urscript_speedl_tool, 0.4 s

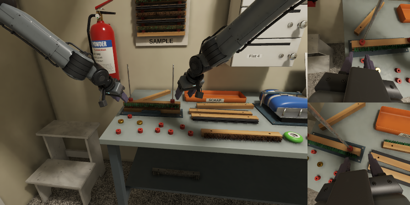R 134 282 698, -17 81 56, 95 -2 32, 57. L -164 299 713, 26 75 61, 92 0 -39, 36. Base. Camera 402, -1 41 91, 100 3 0

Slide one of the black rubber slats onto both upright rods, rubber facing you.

speedl(in_tool([-0.086, 0.207, -0.110, 0.44, -0.64, -1.03]), a=5) # right
rq_move(101) # right
speedl(in_tool([-0.118, -0.047, -0.052, 0.00, 0.02, 0.03]), a=5) # left
rq_move(158) # left
set_base([0.000, 0.000, 0.000])
